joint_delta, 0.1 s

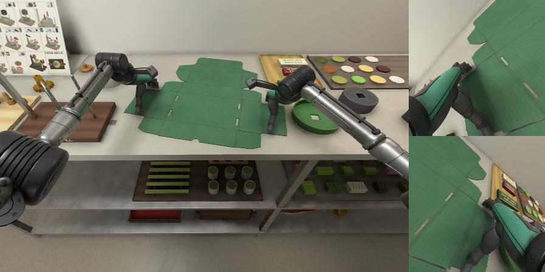R joints 56 35 -49 82 31 -73 47, 632 -221 849, -4 1 -100, 98 -21 -4, 96, tips 15 -36 106, 21 130 107, 3 132 107, -13 131 105, -31 125 83. L joints 65 15 -32 43 36 -60 -2, 720 209 849, -4 0 -100, -98 20 4, 96, tips 15 37 106, 21 -129 107, 4 -131 108, -13 -131 105, -31 -125 83. Torso joints 253. Base. Head 0 41. Camera 133 0 1304, 67 0 -74, 0 -100 0

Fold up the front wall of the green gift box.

R480512498542495486518500t500500500i500500500m501498501r500500500l500499501 L444533500613486464549500t500500500i500500500m500501500r500500500l500499500 B500500500
